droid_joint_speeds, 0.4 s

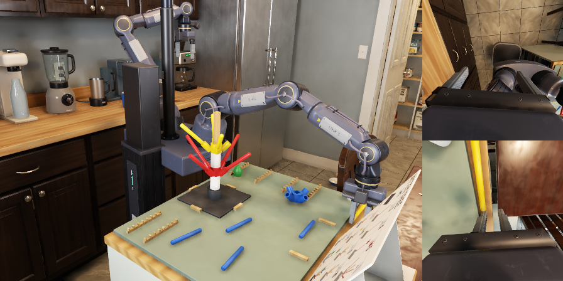R joints 80 55 -19 37 12 69 79, 90 -819 15, -6 -1 -100, 20 -98 0, 26. L joints -33 -18 -7 99 -21 107 22, 250 249 408, 0 0 -100, 0 -100 0, 110. Torso joints 585. Base. Camera -842 -1180 580, 63 70 -33, 75 -66 2

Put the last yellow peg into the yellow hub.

[-0.03, -0.01, 0.00, 0.02, -0.01, -0.01, 0.02, 0.77, 0.00, 0.00, 0.00, 0.00, 0.00, 0.00, 0.00, 0.00, 0.000, 0.000, 0.000, 0.000]
